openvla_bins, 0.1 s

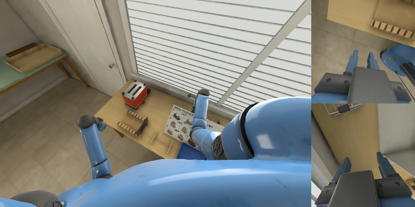R 344 54 932, -1 56 83, -50 71 -49, 71. L -387 165 750, -12 31 94, 90 43 -3, 28. Base. Camera 952, 0 -56 -83

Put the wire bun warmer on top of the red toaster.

146 136 128 128 126 126 193 128 128 128 128 128 128 75 128 128 128
